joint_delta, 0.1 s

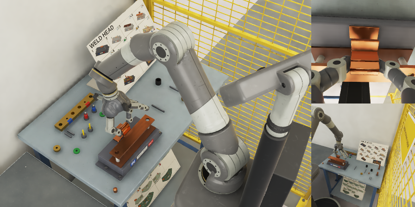R joints 20 32 8 109 -25 61 76, 499 -114 127, -23 1 -97, -15 -99 3, 26, tips 0 -26 174, 30 126 155, 0 23 176, -30 123 158. Torso joints 832. Camera -68 748 1446, 29 -59 -75, -90 -44 0

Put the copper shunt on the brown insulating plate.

R498507499497500501500485t500524490i500500500m500464482r500500500
